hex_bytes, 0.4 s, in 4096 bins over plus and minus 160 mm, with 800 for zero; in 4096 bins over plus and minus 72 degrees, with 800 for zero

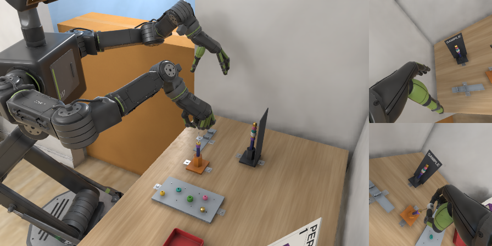R 41 575 820, 0 100 0, 98 0 -20, 5, tips 18 32 106, 18 60 108, 7 45 65, -10 42 57, -22 41 52. L 84 469 1042, 0 100 0, -99 0 14, 96, tips 15 12 123, 21 -106 124, 4 -106 125, -13 -107 122, -28 -104 102. Base. Camera 1515, -1 56 83, 100 1 0

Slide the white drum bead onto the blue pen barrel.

7F77EE87F800800800FFF800800800800800800800800800800800800800800800800800800800800800000800800800800800800800800800800800800800800800800800800
